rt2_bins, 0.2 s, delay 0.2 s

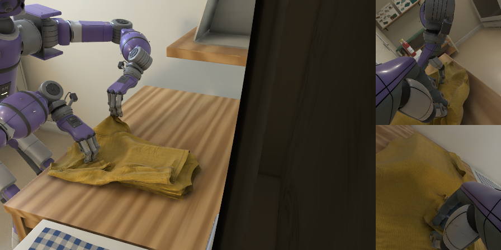R 458 -75 19, 12 -2 -99, 98 -18 12, 12, tips 16 38 121, 21 63 124, 4 67 124, -13 67 121. L 441 102 87, -1 -29 -96, 4 96 -29, 0, tips 15 -40 125, 21 -51 126, 4 -46 125, -12 -47 122. Base. Camera 1044 -708 592, -32 81 -49, 92 38 3

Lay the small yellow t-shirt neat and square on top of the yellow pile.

0 128 128 128 128 128 128 206 127 126 129 128 128 128 128 128 128 128 127 128 128 128 128 128 128 128 254 128 128 128 128 128 128 128 128 128 128 128 128 128 128 128
